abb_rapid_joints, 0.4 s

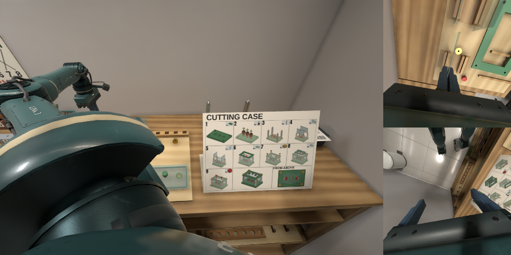R joints 131 39 -94 113 -52 97 -104, 329 -125 383, 0 0 -100, 0 100 0, 110. L joints 87 111 -93 47 -85 86 -98, 74 805 152, 0 0 -100, -56 -83 0, 2. Torso joints 480. Base. Head 53 38. Camera 81 69 540, 47 62 -62, 80 -61 0
T_ROB_R: MoveAbsJ [131.2,39.0,-93.9,113.5,-51.8,97.3,-104.1], vmax, fine, tool0;
T_ROB_R: g_MoveTo 110.0;
T_ROB_L: MoveAbsJ [87.5,110.5,-93.4,46.7,-85.4,86.1,-98.0], vmax, fine, tool0;
T_ROB_L: g_MoveTo 2.3;
Set_torso [479.8];
Set_base [0.0,0.0,0.0];
Set_head [52.7,38.4];

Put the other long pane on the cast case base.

T_ROB_R: MoveAbsJ [131.5,38.9,-93.7,112.9,-51.4,97.8,-104.3], vmax, fine, tool0;
T_ROB_L: MoveAbsJ [76.6,109.6,-68.2,43.9,-93.5,99.3,-99.2], vmax, fine, tool0;
T_ROB_L: g_MoveTo 0.3;
Set_torso [475.7];
Set_base [0.2,-0.1,0.0];
